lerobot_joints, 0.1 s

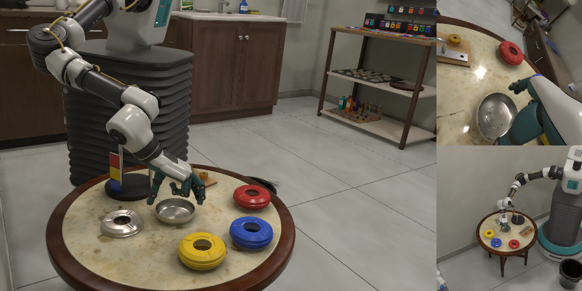R joints 1 66 88 94 -45 -48, 438 -512 553, 1 0 -100, 86 51 1, 96, tips 15 -12 123, 24 106 124, 7 107 125, -10 40 66, -21 39 59. Torso joints 138. Base. Camera 791 -1237 1030, -30 87 -38, 93 35 6
{"j1.pos": 0.7, "j2.pos": 66.0, "j3.pos": 87.7, "j4.pos": 94.4, "j5.pos": -44.6, "j6.pos": -48.2, "grip.pos": 100, "thumb_x.pos": 14.7, "thumb_y.pos": -12.2, "thumb_z.pos": 123.0, "index_x.pos": 24.1, "index_y.pos": 105.6, "index_z.pos": 124.3, "middle_x.pos": 6.5, "middle_y.pos": 106.8, "middle_z.pos": 125.3, "ring_x.pos": -9.8, "ring_y.pos": 40.2, "ring_z.pos": 65.8, "little_x.pos": -21.3, "little_y.pos": 38.8, "little_z.pos": 59.3, "t1.pos": 137.7, "forward.pos": 0.0, "left.pos": 0.0, "turn_left.pos": 0.0}

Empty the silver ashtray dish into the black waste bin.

{"j1.pos": 10.1, "j2.pos": 62.1, "j3.pos": 80.6, "j4.pos": 97.4, "j5.pos": -60.0, "j6.pos": -65.6, "grip.pos": 100, "thumb_x.pos": 14.6, "thumb_y.pos": -12.1, "thumb_z.pos": 123.1, "index_x.pos": 24.1, "index_y.pos": 106.2, "index_z.pos": 124.2, "middle_x.pos": 6.5, "middle_y.pos": 107.3, "middle_z.pos": 125.3, "ring_x.pos": -9.9, "ring_y.pos": 40.5, "ring_z.pos": 64.9, "little_x.pos": -21.0, "little_y.pos": 38.9, "little_z.pos": 59.0, "t1.pos": 137.6, "forward.pos": 0.0, "left.pos": 0.1, "turn_left.pos": 0.0}
